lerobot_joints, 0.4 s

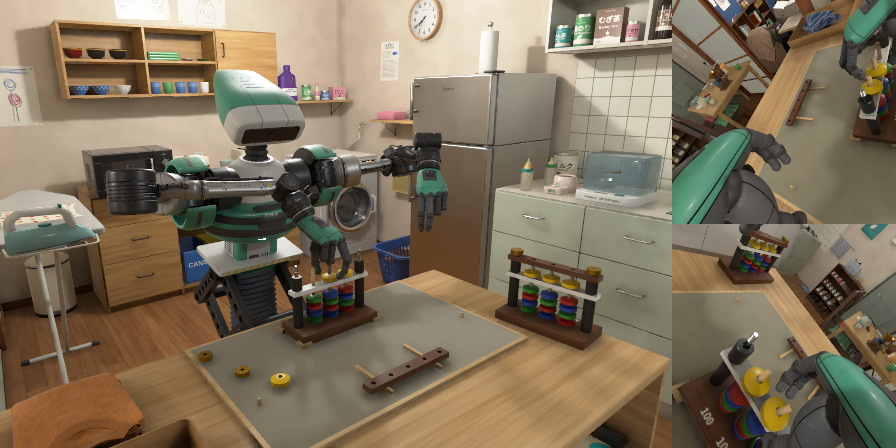R joints 117 41 -98 129 65 -69 68, 437 -12 149, 4 -1 -100, 90 43 3, 45, tips 15 15 124, 24 75 126, 6 75 126, -10 42 57, -21 41 52. L joints 114 79 -85 115 103 -69 -2, 476 255 228, 0 0 -100, -77 64 0, 54, tips 15 -12 125, 23 -81 126, 6 -81 126, -10 -40 66, -21 -39 59. Torso joints 206. Base. Camera 1298 -607 557, -78 56 -27, 59 81 -2
{"right_j1.pos": 117.0, "right_j2.pos": 41.4, "right_j3.pos": -98.4, "right_j4.pos": 128.6, "right_j5.pos": 65.4, "right_j6.pos": -68.5, "right_j7.pos": 68.3, "right_grip.pos": 47, "right_thumb_x.pos": 14.6, "right_thumb_y.pos": 15.0, "right_thumb_z.pos": 124.5, "right_index_x.pos": 23.5, "right_index_y.pos": 74.9, "right_index_z.pos": 125.6, "right_middle_x.pos": 6.5, "right_middle_y.pos": 75.1, "right_middle_z.pos": 125.6, "right_ring_x.pos": -10.0, "right_ring_y.pos": 42.4, "right_ring_z.pos": 57.2, "right_little_x.pos": -21.5, "right_little_y.pos": 40.9, "right_little_z.pos": 51.8, "left_j1.pos": 114.5, "left_j2.pos": 79.0, "left_j3.pos": -84.8, "left_j4.pos": 114.9, "left_j5.pos": 102.7, "left_j6.pos": -69.3, "left_j7.pos": -2.5, "left_grip.pos": 57, "left_thumb_x.pos": 15.0, "left_thumb_y.pos": -11.9, "left_thumb_z.pos": 124.8, "left_index_x.pos": 23.4, "left_index_y.pos": -81.2, "left_index_z.pos": 125.6, "left_middle_x.pos": 6.0, "left_middle_y.pos": -81.5, "left_middle_z.pos": 125.7, "left_ring_x.pos": -9.7, "left_ring_y.pos": -40.2, "left_ring_z.pos": 65.9, "left_little_x.pos": -21.4, "left_little_y.pos": -38.8, "left_little_z.pos": 59.5, "t1.pos": 205.8, "forward.pos": 0.0, "left.pos": 0.0, "turn_left.pos": 0.0}

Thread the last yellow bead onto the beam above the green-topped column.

{"right_j1.pos": 121.3, "right_j2.pos": 45.9, "right_j3.pos": -92.7, "right_j4.pos": 124.7, "right_j5.pos": 76.8, "right_j6.pos": -70.5, "right_j7.pos": 57.4, "right_grip.pos": 52, "right_thumb_x.pos": 14.6, "right_thumb_y.pos": 13.7, "right_thumb_z.pos": 124.5, "right_index_x.pos": 23.5, "right_index_y.pos": 79.4, "right_index_z.pos": 125.5, "right_middle_x.pos": 6.4, "right_middle_y.pos": 79.0, "right_middle_z.pos": 125.5, "right_ring_x.pos": -10.0, "right_ring_y.pos": 40.5, "right_ring_z.pos": 63.2, "right_little_x.pos": -21.1, "right_little_y.pos": 40.1, "right_little_z.pos": 56.8, "left_j1.pos": 114.5, "left_j2.pos": 78.8, "left_j3.pos": -84.8, "left_j4.pos": 114.8, "left_j5.pos": 102.7, "left_j6.pos": -69.4, "left_j7.pos": -2.4, "left_grip.pos": 57, "left_thumb_x.pos": 15.0, "left_thumb_y.pos": -12.0, "left_thumb_z.pos": 124.8, "left_index_x.pos": 23.4, "left_index_y.pos": -81.4, "left_index_z.pos": 125.6, "left_middle_x.pos": 6.0, "left_middle_y.pos": -81.6, "left_middle_z.pos": 125.7, "left_ring_x.pos": -9.7, "left_ring_y.pos": -40.2, "left_ring_z.pos": 66.0, "left_little_x.pos": -21.2, "left_little_y.pos": -38.9, "left_little_z.pos": 59.5, "t1.pos": 206.1, "forward.pos": 0.1, "left.pos": 0.0, "turn_left.pos": 0.0}
